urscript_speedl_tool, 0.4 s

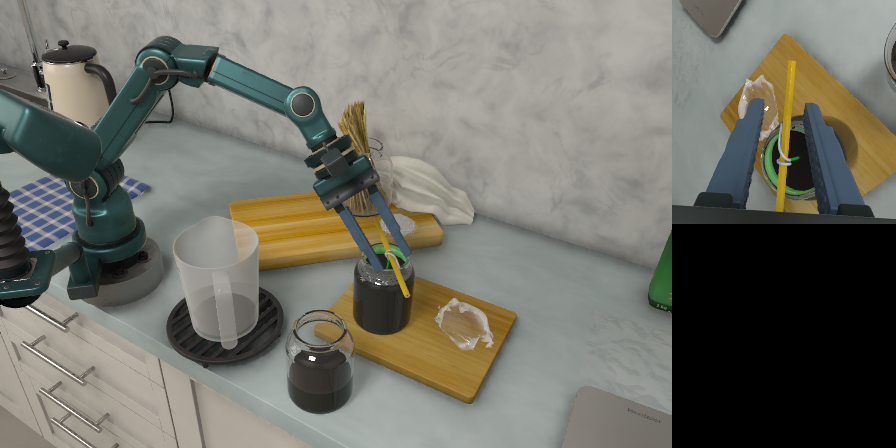R 78 488 656, 52 78 -35, -86 50 -15, 32. Camera 657, 0 55 83, 100 -1 0

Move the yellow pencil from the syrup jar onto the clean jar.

speedl(in_tool([-0.008, 0.006, 0.062, 0.00, 0.00, 0.00]), a=5)
rq_move(153)
